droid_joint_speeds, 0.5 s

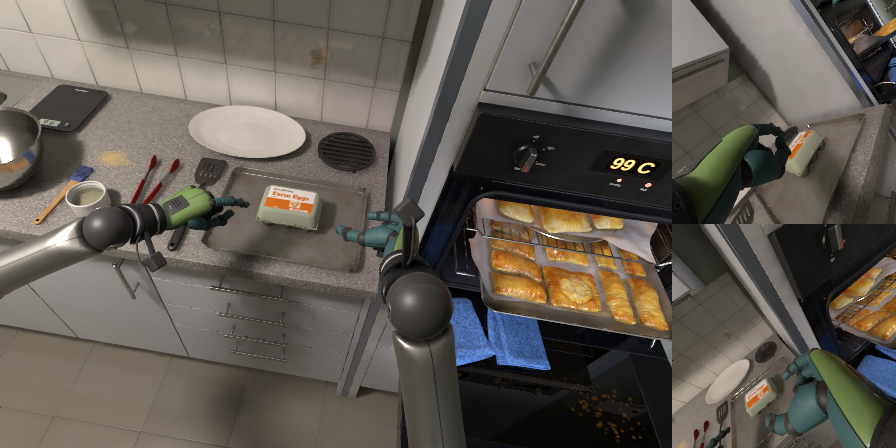R joints 58 28 -28 105 49 -77 93, 633 -75 1228, 22 86 -46, 93 -33 -18, 36, tips 15 11 125, 15 80 126, 6 43 73, -10 40 65, -21 39 59. L joints 32 50 -31 116 -149 48 -148, 610 220 1050, 51 -16 -85, -81 25 -53, 0, tips 33 -78 94, 29 -110 121, 5 -40 64, -10 -37 59, -22 -37 54. Camera 235 -214 1712, 59 27 -76, 51 -86 9

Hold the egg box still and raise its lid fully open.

[-0.07, -0.28, -0.28, -0.33, -0.35, 0.29, -0.13, 0.49, 0.000, 0.000, 0.000, 0.000, 0.003, -0.001, 0.000, 0.000, 0.000, 0.000, 0.000, 0.000, 0.000, 0.000, 0.000, 0.05, -0.16, -0.11, -0.15, -0.10, 0.04, -0.01, 1.00, 0.000, 0.000, 0.000, 0.000, 0.000, 0.000, 0.000, 0.000, 0.000, 0.000, 0.000, 0.000, 0.000, 0.000, 0.000]
